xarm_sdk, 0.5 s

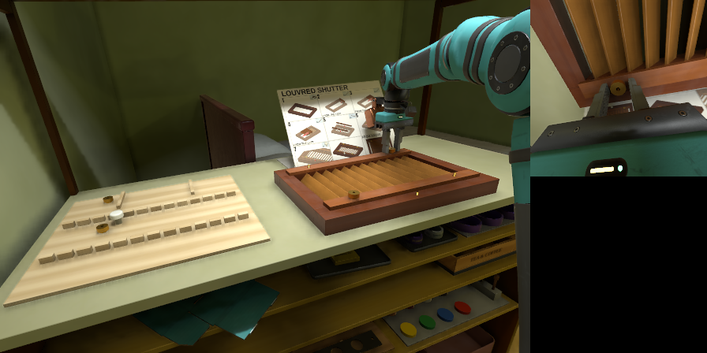R 829 -116 65, 0 0 -100, -28 96 0, 35. Base. Camera -43 322 346, 93 -2 -37, -4 -100 -7
arm.set_servo_cartesian([829.1, -116.0, 65.1, -179.8, 0.1, -163.7])
arm.set_gripper_position(268)
base.move(0.0, 0.0, 0.0)

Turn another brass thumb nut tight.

arm.set_servo_cartesian([829.0, -115.9, 65.6, -179.8, 0.1, -92.7])
